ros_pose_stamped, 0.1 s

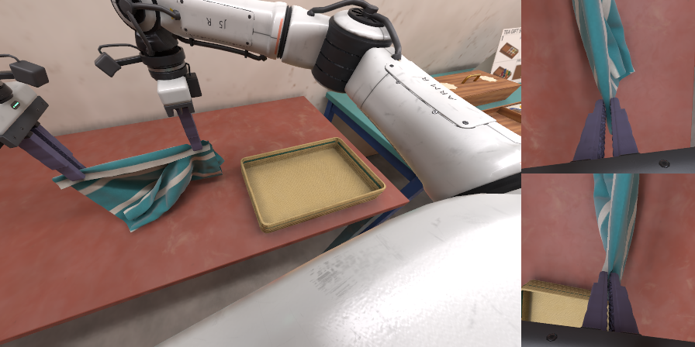R 520 -28 995, -1 0 -100, 100 -7 -1, 4. L 537 231 996, 0 0 -100, -100 7 0, 9. Base. Head -25 50. Camera 140 -32 1287, 58 -27 -77, -42 -91 0
right_pose: {position: {x: 0.5198, y: -0.0282, z: 0.9953}, orientation: {x: -0.732, y: -0.681, z: 0.003, w: 0.001}}
right_gripper: {position: 0.0035}
left_pose: {position: {x: 0.5368, y: 0.2313, z: 0.9956}, orientation: {x: -0.682, y: 0.731, z: 0.000, w: 0.001}}
left_gripper: {position: 0.0091}
base: {forward: 0.0000, left: 0.0000, turn_left: 0.000}
head: {pan: -0.436, tilt: 0.874}

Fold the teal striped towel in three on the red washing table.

right_pose: {position: {x: 0.5122, y: -0.0280, z: 0.9883}, orientation: {x: -0.732, y: -0.681, z: 0.004, w: 0.001}}
right_gripper: {position: 0.0000}
left_pose: {position: {x: 0.5291, y: 0.2315, z: 0.9886}, orientation: {x: -0.682, y: 0.731, z: 0.000, w: 0.001}}
left_gripper: {position: 0.0046}
base: {forward: 0.0001, left: 0.0000, turn_left: 0.000}
